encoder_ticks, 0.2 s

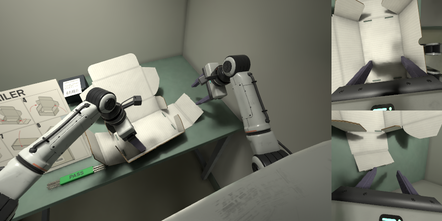R joints 19 19 11 97 25 -90 -88, 557 -373 78, 50 8 -86, 86 -17 48, 74. L joints 53 4 -66 69 55 -81 -27, 493 -57 17, 3 -24 -97, -99 -14 0, 106. Torso joints 397. Base. Head -24 50. Camera 137 -31 582, 59 -26 -76, -41 -91 0
2263,2267,2170,3153,2334,1025,1048,74,2656,2093,1300,2831,2675,1130,1742,106,397,0,0,2048,1774,2616

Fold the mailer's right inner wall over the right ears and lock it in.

2274,2250,2162,3166,2348,995,1073,75,2644,2090,1291,2814,2664,1153,1736,106,396,0,0,2048,1775,2616
